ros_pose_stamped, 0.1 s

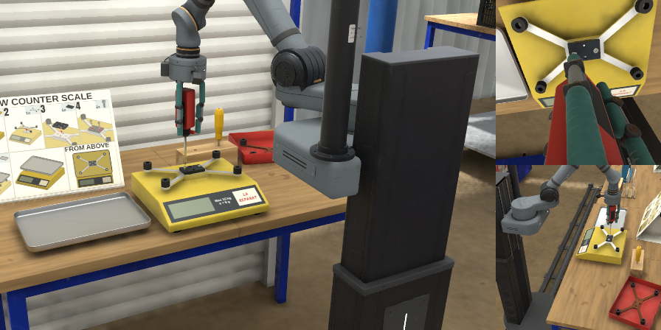R 532 222 221, -1 3 -100, 57 -82 -3, 48. Base. Camera -967 877 768, 81 -46 -37, -48 -87 3
pose: {position: {x: 0.5323, y: 0.2225, z: 0.2208}, orientation: {x: -0.954, y: -0.299, z: 0.000, w: 0.018}}
gripper: {position: 0.0481}
base: {forward: 0.0000, left: 0.0000, turn_left: 0.000}

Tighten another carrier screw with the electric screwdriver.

pose: {position: {x: 0.5317, y: 0.2227, z: 0.2170}, orientation: {x: -0.954, y: -0.299, z: -0.001, w: 0.017}}
gripper: {position: 0.0392}
base: {forward: 0.0000, left: -0.0001, turn_left: 0.000}
